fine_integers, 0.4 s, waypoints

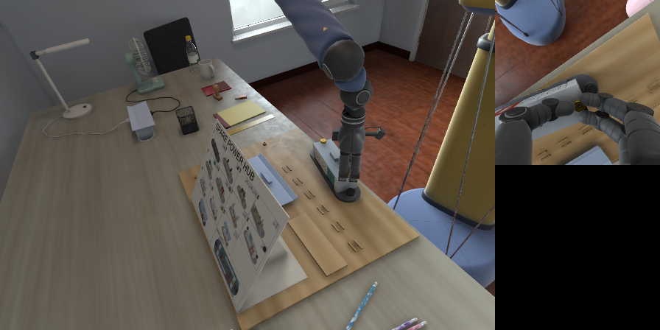R 617 -176 80, 4 4 -100, 79 61 6, 6, tips 0 -16 158, 15 13 159, -15 12 159. Camera 1191 188 707, -41 -64 -65, -77 62 -13
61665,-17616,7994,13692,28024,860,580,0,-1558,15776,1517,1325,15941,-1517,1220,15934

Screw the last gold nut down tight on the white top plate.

61656,-17421,7955,22865,20960,689,0,0,-1118,15560,1517,1120,15798,-1517,964,15768
